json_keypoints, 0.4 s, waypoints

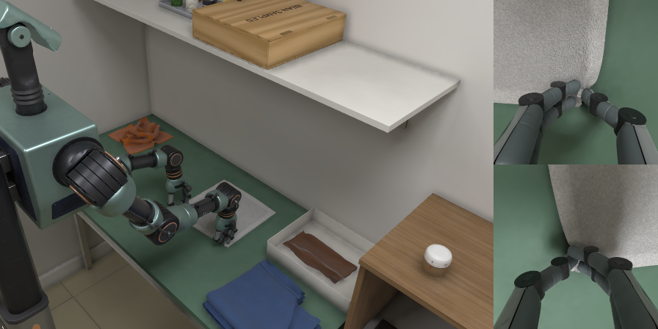R 558 -126 21, 6 12 -99, 100 -1 6, 0, tips 0 -6 146, 12 -1 144, -12 9 147. L 561 124 20, 6 -11 -99, -100 0 -6, 1, tips 0 14 146, 12 -2 146, -12 -6 146. Base. Camera -299 -1027 1243, 59 56 -58, 71 -71 4
{"right": {"points": [551.1, -140.0, 139.5, 547.8, -125.8, 20.0, 567.8, -125.9, 21.1], "thumb": [0.0, -5.7, 145.9], "index": [11.5, -1.1, 143.8], "middle": [-11.5, 8.6, 147.1]}, "left": {"points": [553.6, 138.1, 139.4, 550.5, 124.3, 19.8, 571.6, 124.4, 21.1], "thumb": [0.0, 14.0, 146.0], "index": [11.5, -2.3, 146.5], "middle": [-11.5, -6.2, 146.4]}, "base": [0.0, 0.0, 0.000]}

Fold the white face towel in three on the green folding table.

{"right": {"points": [553.9, -139.9, 144.6, 550.3, -125.7, 25.1, 570.2, -125.9, 26.1], "thumb": [0.0, 12.2, 135.7], "index": [11.5, -7.8, 140.3], "middle": [-11.5, -7.6, 140.1]}, "left": {"points": [555.2, 138.3, 143.7, 552.0, 124.4, 24.1, 572.0, 124.4, 25.2], "thumb": [0.0, -5.0, 137.4], "index": [11.5, 10.8, 140.3], "middle": [-11.5, 6.8, 140.2]}}
